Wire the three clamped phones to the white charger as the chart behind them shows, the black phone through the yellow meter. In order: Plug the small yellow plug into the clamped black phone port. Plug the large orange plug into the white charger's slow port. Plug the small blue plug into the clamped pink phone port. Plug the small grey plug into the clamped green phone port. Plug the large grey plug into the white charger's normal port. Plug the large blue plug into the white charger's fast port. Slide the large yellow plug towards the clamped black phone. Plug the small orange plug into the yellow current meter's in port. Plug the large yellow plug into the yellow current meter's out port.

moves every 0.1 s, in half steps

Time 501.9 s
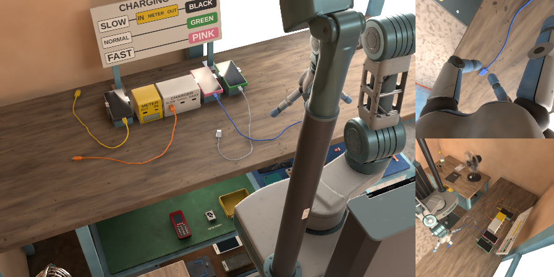C548 R582766521500600500475500597026t500478657i624500638m500523658r376500638e600657466

hold
hold
hold
R506512509500498500500
R511524517500496500500
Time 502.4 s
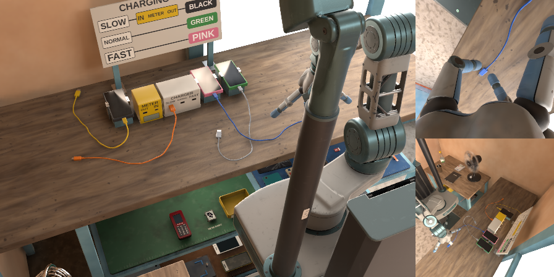C548 R583767522500600500474500596026t500478657i624500638m500523658r376500638e600657467

R516532524500496500500
R518532523499496498500
R517534521499496498500
R514534518502496499500
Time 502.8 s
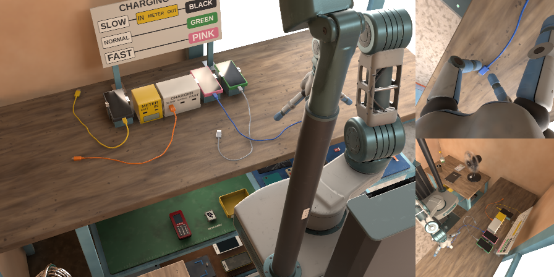C548 R586773526500600499471501596026t500478657i624500638m500523658r376500638e599660475

R507528512
R505522507
hold
R500504500
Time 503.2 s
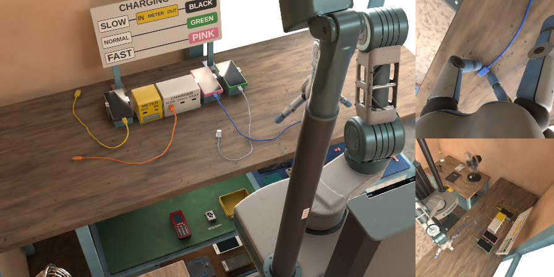C548 R587778528500600500470500595026t500478657i624500638m500522658r376500638e598661479

hold
hold
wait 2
Rt500505500m500495500
hold
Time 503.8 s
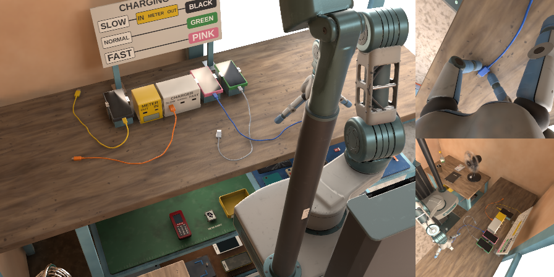C548 R587778528500600500470500595022t500480657i624500638m500521658r376500638e598661479

R500502500t500505500m500495500
Rt500505500m500495500
Rt500505500m500495500
Rt500505500m500495500
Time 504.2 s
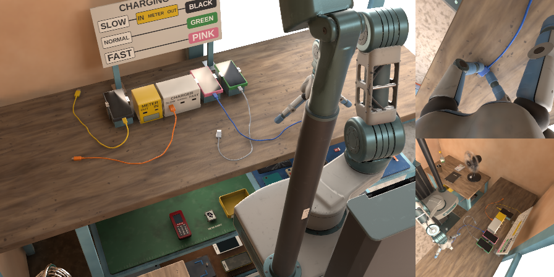C548 R587778528500600500470500595012t500485658i624500638m500516658r376500638e598661479

Rt500502499m500497498
Ri498500502m500497498r502500502
Ri497500503r503500502
Rt500501499i497500503r503500503
Rr503500502
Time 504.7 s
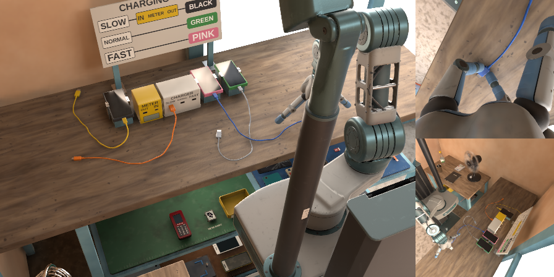C548 R587778528500600500470500595012t500485657i621500641m500516658r379500641e598661479

Ri498500501r504500503
hold
Ri498500501r503500502
Ri500500501m500498499r500500501
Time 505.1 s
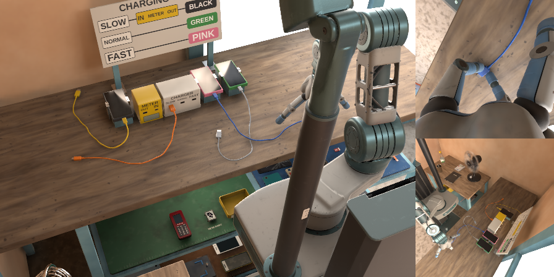C548 R587778528500600500470500595012t500485657i619500642m500516658r383500643e598661479

R500500500t500501500i501500500m500501500r498500499
Rt500498500m500502500
Rt500495500m500504500
R500500500m500504500r499500499
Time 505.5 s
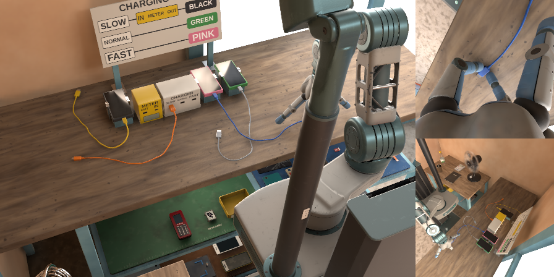C548 R587778528500600500470500595018t500482657i620500641m500518657r380500642e598661479

Rr498500498
hold
hold
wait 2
R497478499500498500500t500498500i502500498m500502500r499500499
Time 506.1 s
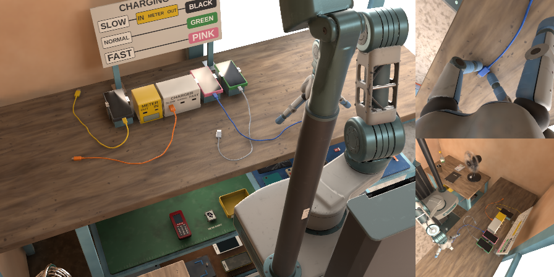C548 R587778528500600500470500595022t500480657i620500641m500521658r379500641e598661479

R490458496503494501500
R457454483511482500500t500498500i503500497r498500498
R422466466519470499500r498500498
R399474458524462501500
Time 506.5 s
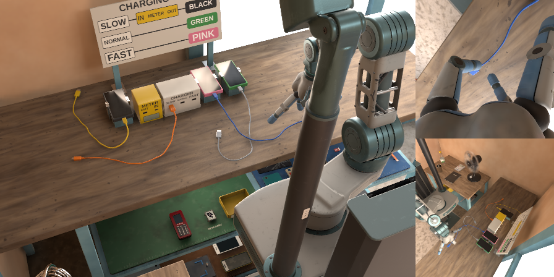C548 R576769524500600510456491589026t500478657i623500639m500523658r377500639e598658469

R399476456526460500500i501500499
R399478458524460501500r499500499
R397480457520460501500e501500470
R395482458510460498500e487504488
